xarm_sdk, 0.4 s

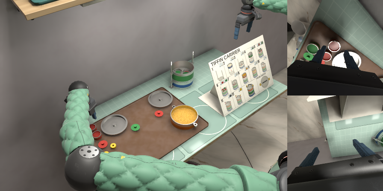R 732 -519 240, 0 0 -100, 1 100 0, 110. L 896 457 73, 0 -1 -100, 34 -94 1, 58. Base. Camera 65 690 946, 61 -42 -67, -62 -78 -8
right.set_servo_cartesian([732.2, -519.4, 240.4, 180.0, -0.2, 179.6])
right.set_gripper_position(850)
left.set_servo_cartesian([896.3, 456.8, 73.0, 179.5, 0.1, 20.1])
left.set_gripper_position(448)
base.move(0.0, 0.0, 0.0)

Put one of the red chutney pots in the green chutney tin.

right.set_servo_cartesian([732.2, -519.4, 240.4, 179.9, -0.2, 179.6])
left.set_servo_cartesian([895.9, 459.4, 40.6, 180.0, -0.1, 20.1])
